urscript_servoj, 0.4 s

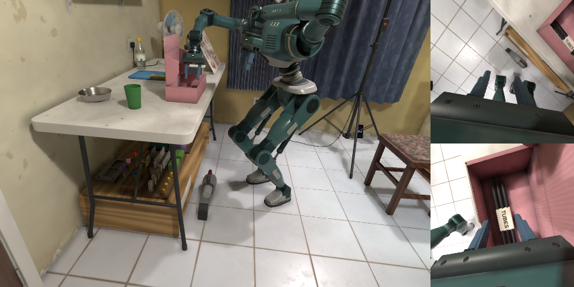R joints 104 35 -113 101 97 -51 2, 501 -76 833, 19 33 -92, 87 -49 1, 53. L joints 131 57 -114 136 102 -79 74, 344 199 939, 21 -1 -98, 0 -100 1, 50. Torso joints 279. Base. Camera 902 1215 1153, -35 -81 -47, -93 37 4
servoj([1.8069, 0.6097, -1.9720, 1.7584, 1.6978, -0.8840, 0.0366]) # right
rq_move(132) # right
servoj([2.2906, 0.9980, -1.9894, 2.3698, 1.7746, -1.3867, 1.2984]) # left
rq_move(138) # left
set_torso([0.279])
set_base([0.000, 0.000, 0.0000])

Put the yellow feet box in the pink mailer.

servoj([1.8935, 0.8407, -1.9776, 2.0360, 1.6532, -0.9396, 0.0927]) # right
